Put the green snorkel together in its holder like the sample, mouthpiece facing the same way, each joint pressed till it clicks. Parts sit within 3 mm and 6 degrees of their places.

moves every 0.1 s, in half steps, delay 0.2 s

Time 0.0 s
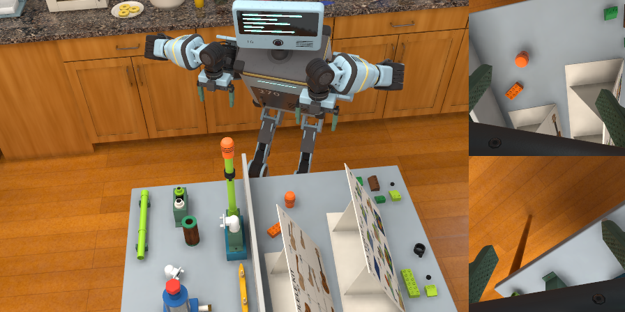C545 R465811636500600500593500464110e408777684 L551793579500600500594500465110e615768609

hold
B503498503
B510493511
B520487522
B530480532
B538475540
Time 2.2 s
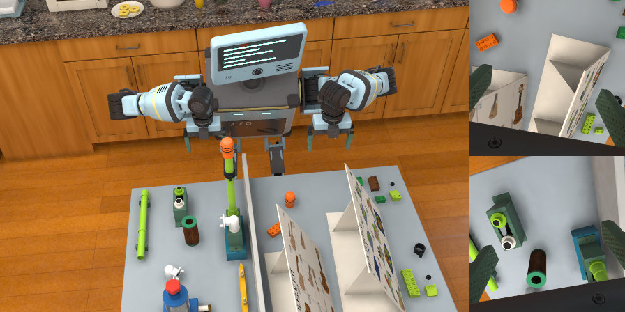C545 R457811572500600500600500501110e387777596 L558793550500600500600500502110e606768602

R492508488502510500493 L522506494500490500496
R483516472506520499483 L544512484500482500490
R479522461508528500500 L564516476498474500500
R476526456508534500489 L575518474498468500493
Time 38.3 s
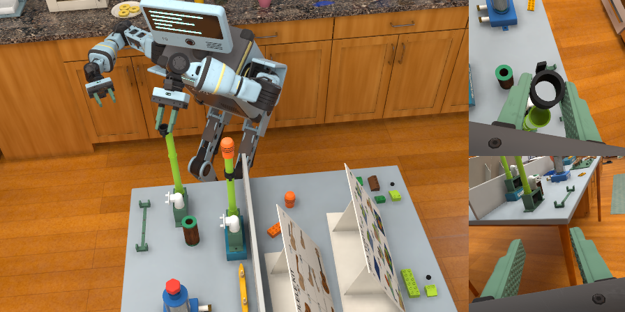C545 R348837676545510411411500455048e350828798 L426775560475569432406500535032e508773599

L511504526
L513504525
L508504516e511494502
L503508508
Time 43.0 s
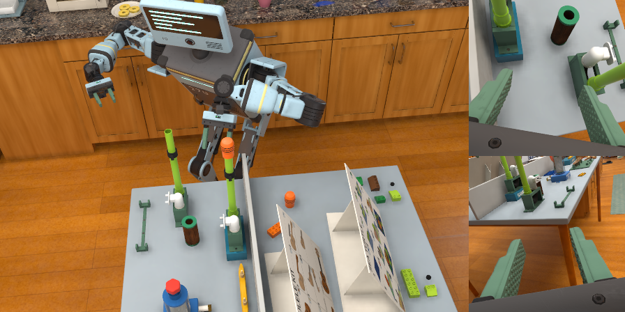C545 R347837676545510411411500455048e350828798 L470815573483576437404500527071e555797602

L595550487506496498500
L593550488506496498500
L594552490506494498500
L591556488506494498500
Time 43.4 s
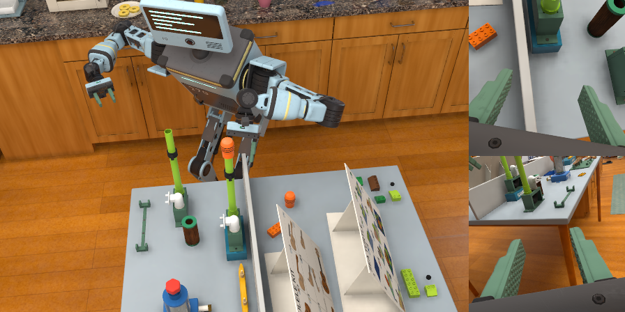C545 R347837676545510411411500455048e350828798 L491826571486579440403500524071e573808615

L589558487504492499500
Re500498500 L587560488504492499500e549538578
L587564488502492499500e541538579
L583562487503492501500
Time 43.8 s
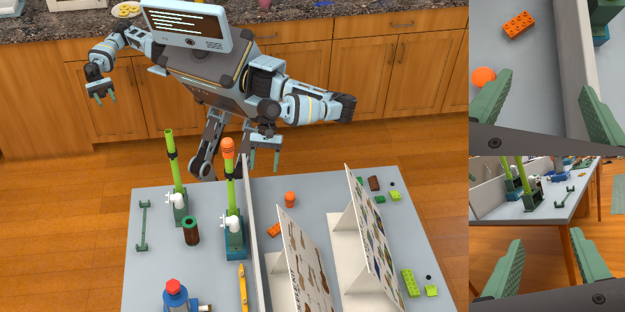C545 R347837676545510411411500455048e350827798 L511839569490581442402500519071e585817632

L571554490502494499500
L555540493502494499500
L530522496
hold
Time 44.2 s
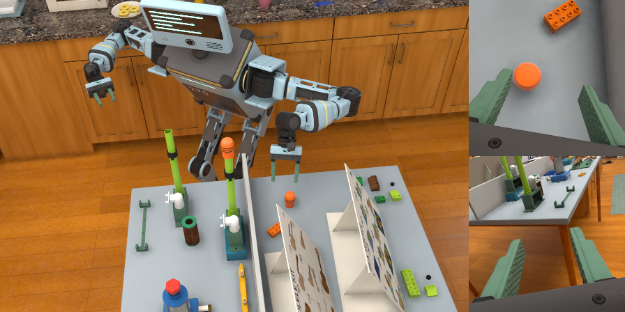C545 R348837676545510411411500455048e349827798 L527851567492582443401500514071e591821646

L500500500
hold
L500504500
L499526496
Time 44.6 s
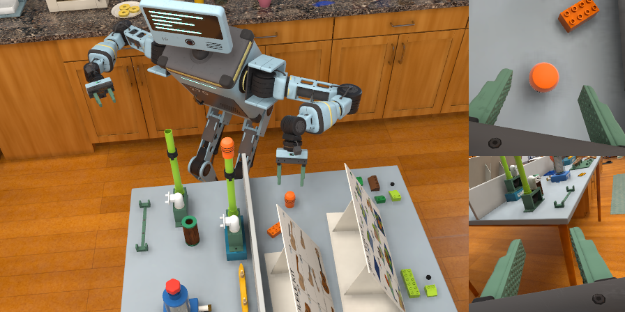C545 R347837676545510411411500455048e349827798 L530853566493582444401500512071e591821647

L499548492500500500493e497504499
L499554485e499506496
L500548481500500500492
L499540479
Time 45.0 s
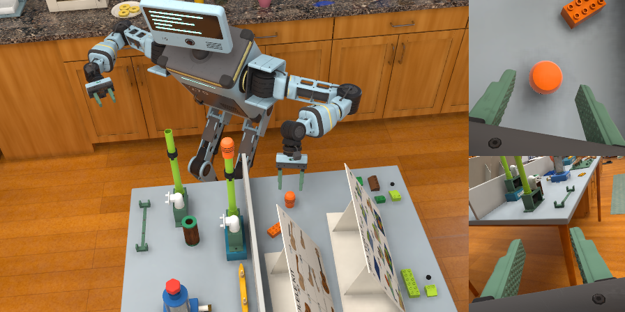C545 R348837676545510411411500455048e349827798 L530863564493582444401500513057e591822646

L497532480
L497518486
hold
L500500500
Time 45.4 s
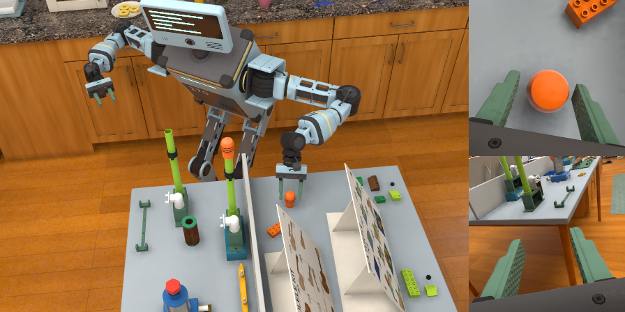C545 R347837676545510411411500455048e349827798 L529868560493582444401500512056e590821643

hold
L500500500500500500460
L500500500500500500460
L500500500500500500460
L500500500500500500460
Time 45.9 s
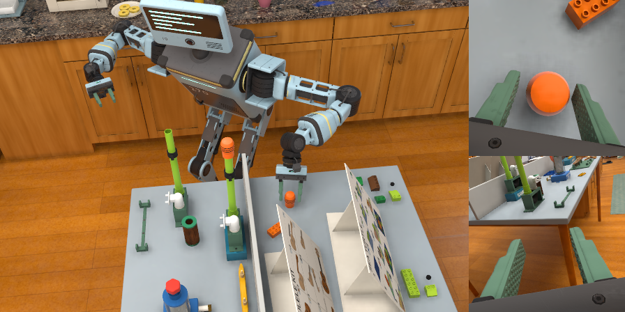C545 R347837676545510411411500455048e349827798 L529868560493582444401500512048e590821643

L500498500
L500482500
L498462501
L492444503500502500500
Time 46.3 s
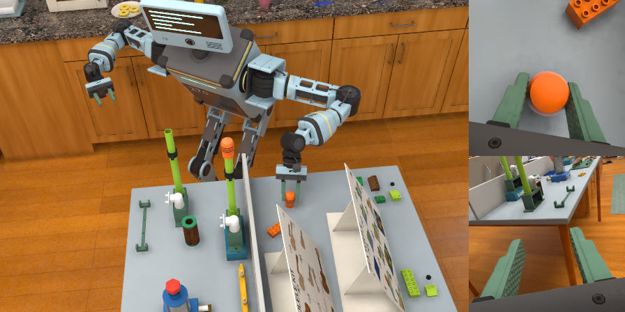C545 R347837676545510411411500455048e349827798 L530868560493582444401500512038e590821643

L484432502500506500500
L463428505500512500500
L444430510500518500500
L430432512499524498500
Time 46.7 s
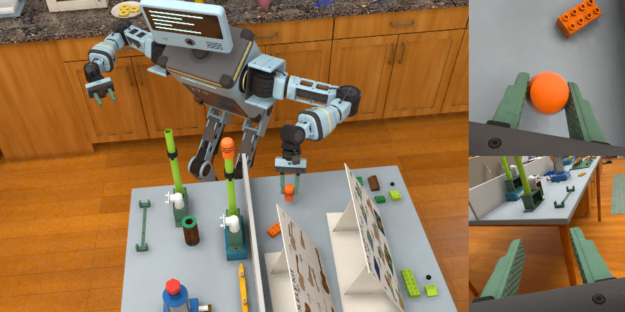C545 R347837676545510411411500455048e349827798 L527855561491582444401500516038e589819640

L422428513500526500500
L416426513500528500500
L416426513500528500500
L418426515500528500500
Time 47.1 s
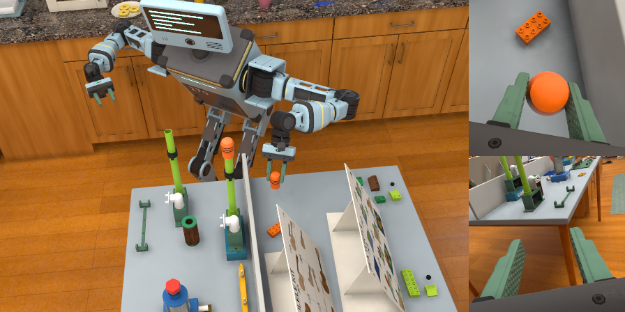C545 R347837676545510411411500455048e349827798 L511839563482582446406500533038e584815629

L418426515500528500500
L418426515500528500500e449458446
L418428515501528502500e446452451
L419426516500526500500
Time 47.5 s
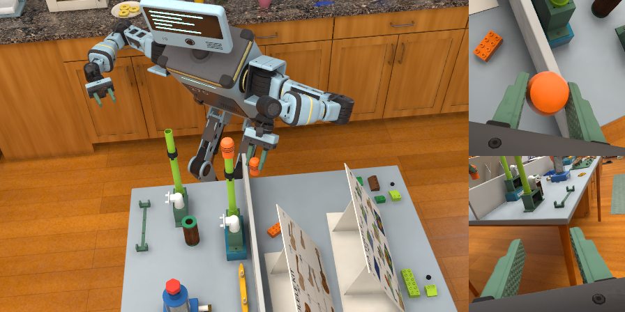C545 R347837676545510411411500455048e349827798 L493823566471582451415501553038e573807615

L419428516500526500500
L419426516500528500500
L419426516500528500500
L419426516501528502500
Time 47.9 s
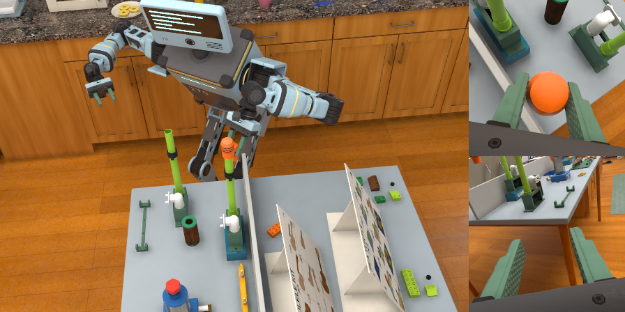C545 R347837676545510411411500455048e349827798 L475807569462583459428501569038e560797605

L419426516501528502500e429448479
L419426516500528500500
L419426516498526501500
L419428516499526503500
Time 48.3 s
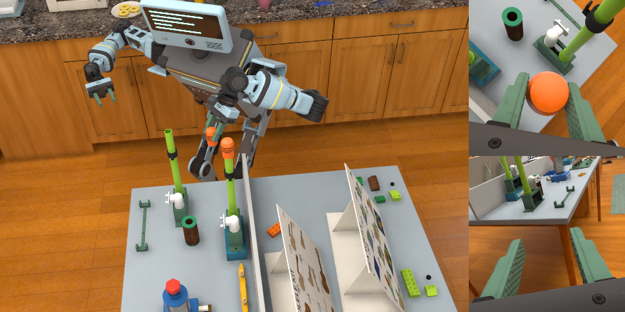C545 R347837676545510411411500455048e349827798 L457790572454583469444500583038e543785599

L423428515501526502500
L435440513500524500500
L448454510498518501500
L472474506498508501500
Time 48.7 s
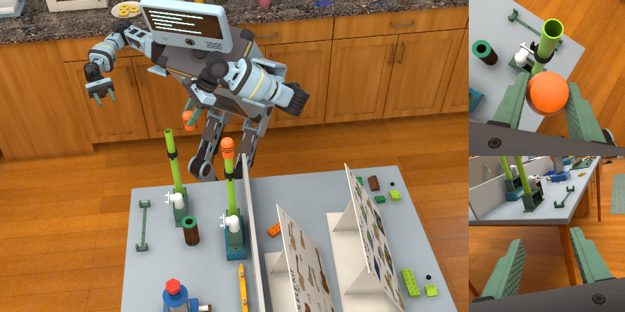C545 R347837676545510411411500455048e349827798 L439774576448583479462500592038e525776598

hold
hold
hold
hold
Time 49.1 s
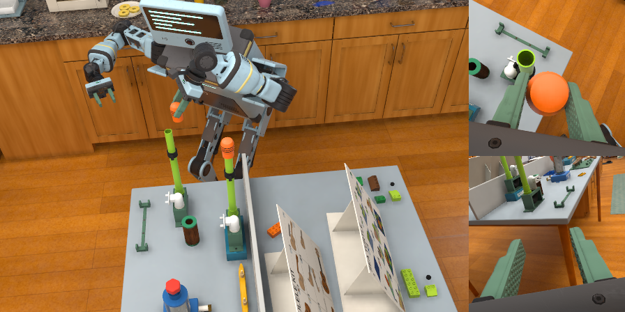C545 R347837676545510411411500455048e349827798 L434770577447583481467501595038e521774598

hold
L485502482
L470502464
L465504457502500499500
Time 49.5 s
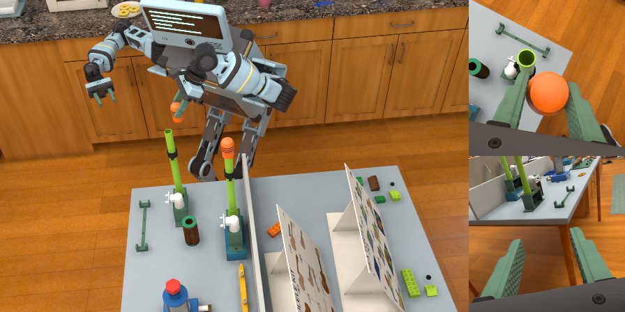C545 R348837676545510411411500455048e349827798 L433770575447582481467501595038e520774598

L469502462
L478502474
L486502484
L495508491
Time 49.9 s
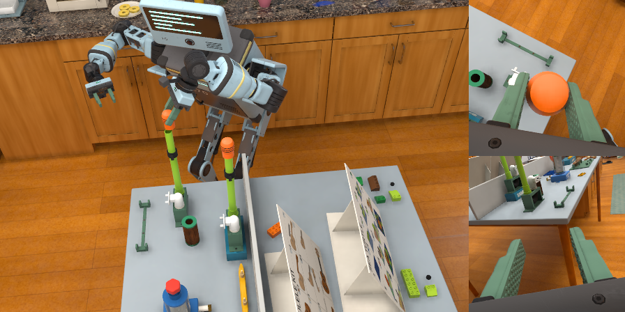C545 R347837676545510411411500455048e349827798 L427770567447583482468500595038e512774598

L497514497
L500512500
L500510500e508500499
L500512500
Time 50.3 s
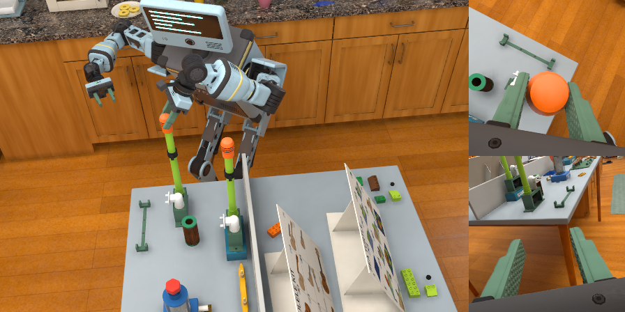C545 R347837676545510411411500455048e349827798 L426772566447583482467500595038e511775597

L500512500
L500510500
hold
hold
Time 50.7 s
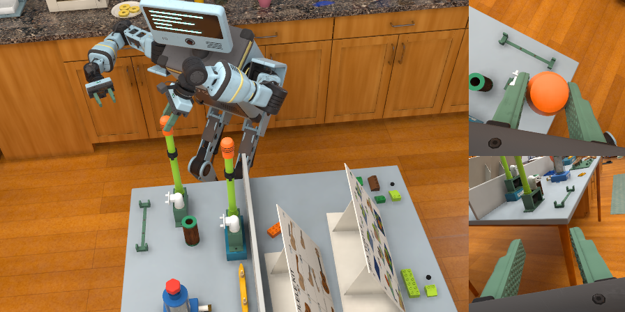C545 R347837676545510411411500455048e349827798 L426775566447583482467500595038e513776597

hold
L500516500
L500530500
L502532499
L502526499
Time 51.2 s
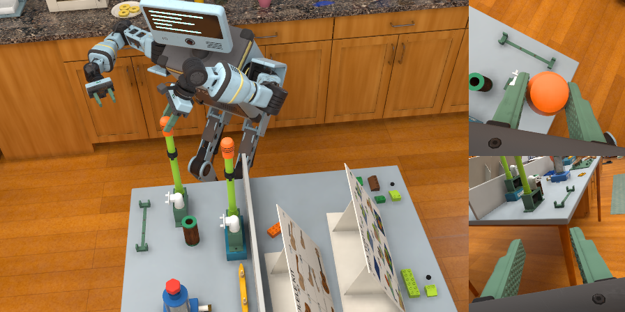C545 R347837676545510411411500455048e349827798 L426777566447583482467500595038e514777596

L497532499
L496538495
hold
hold
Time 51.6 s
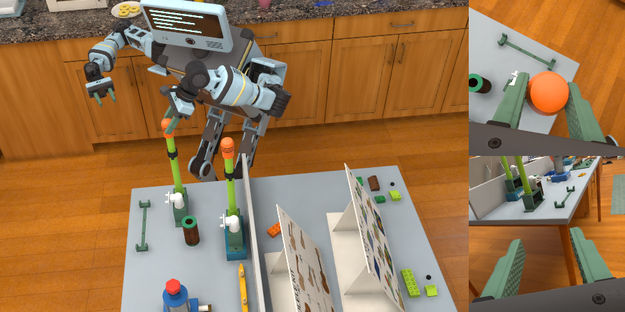C545 R348837677545510411411500455048e349827798 L426778567445581480467501595038e516778596

hold
L497520492
L497504492502500495519
L496502495502500495500
hold
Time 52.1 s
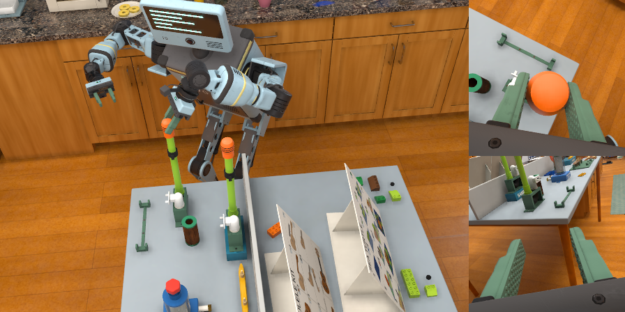C545 R347837676545510411411500455048e349827798 L426778566445582481467500595039e516778596

L501496502
L504492501
L521468505
L538440512500500500504
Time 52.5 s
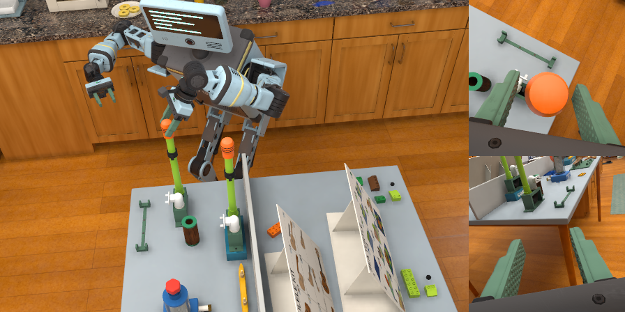C545 R347837676545510411411500455048e349827798 L426778566447583482467500595057e515778596

L548424517
L550422516500500500504
L548424515
L543432514
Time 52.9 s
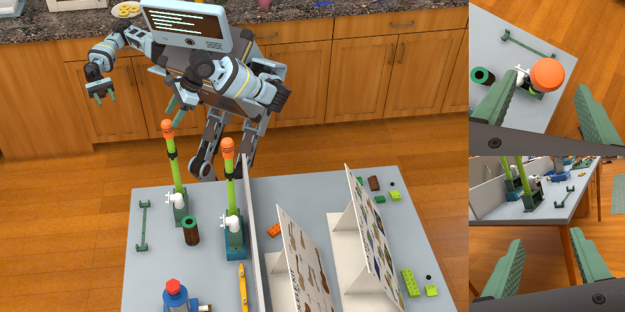C545 R348837676545510411411500455048e349827798 L435765569447583482467500595063e517771600

L529458509
L510486503
hold
hold
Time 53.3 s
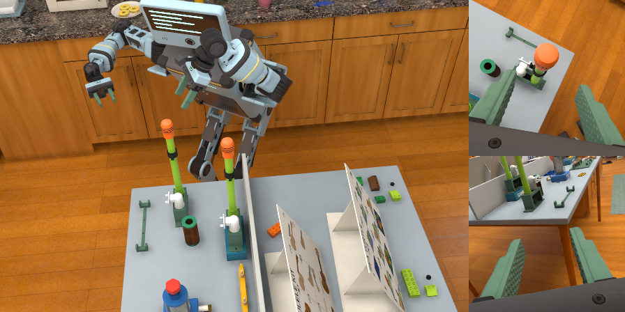C545 R348837676545510411411500455048e349827798 L442753572447583482468500595063e517766603

hold
hold
hold
hold
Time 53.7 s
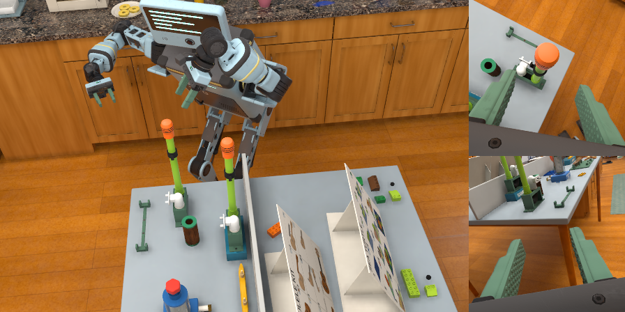C545 R347837676545510411411500455048e349827798 L442753571447583482468500595063e517766603

hold
hold
hold
hold
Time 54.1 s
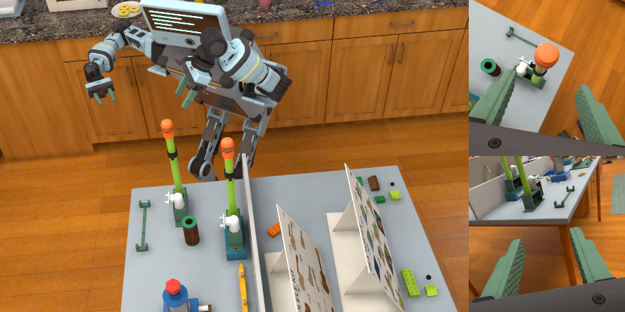C545 R347837676545510411411500455048e349827798 L442753571447583482468500595063e517766603

hold
hold
hold
hold
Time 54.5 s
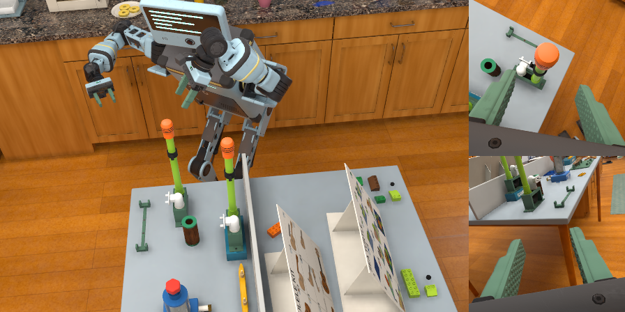C545 R347837676545510411411500455048e349827798 L442753571447583482468500595063e517766603

done
